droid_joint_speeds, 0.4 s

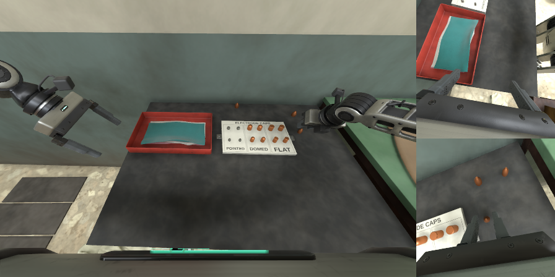R joints 71 73 -91 101 56 -51 51, 504 -396 45, 50 -8 -86, -16 -99 -1, 30. L joints 91 83 -97 107 122 -73 -76, 369 295 145, -3 -57 -82, -100 6 0, 109. Torso joints 394. Base. Head 0 52. Camera 115 0 460, 61 0 -79, 0 -100 0

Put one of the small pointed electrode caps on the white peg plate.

[0.01, -0.06, -0.18, -0.08, -0.09, 0.14, 0.10, 0.73, 0.00, 0.00, 0.00, 0.00, 0.00, 0.00, 0.00, 0.01, -0.001, 0.000, 0.000, 0.000, 0.00, 0.00]
